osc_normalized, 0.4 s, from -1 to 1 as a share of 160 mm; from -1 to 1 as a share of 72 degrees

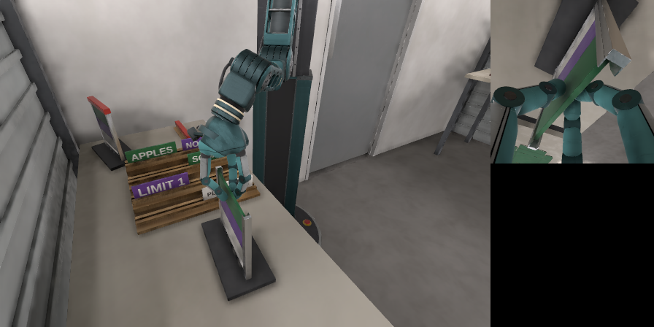R 556 -81 173, 21 13 -97, -51 86 1, 7, tips 0 -17 153, 8 4 150, -8 5 152. Base. Camera 957 15 519, -82 -13 -56, -15 99 -1

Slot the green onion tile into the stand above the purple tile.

[0.000, 0.000, 0.000, 0.000, 0.000, 0.000, 0.27, 0.000, -0.136, -0.005, 0.140, 0.079, 0.018, -0.149, 0.081, 0.002, 0.000, 0.000, 0.000]
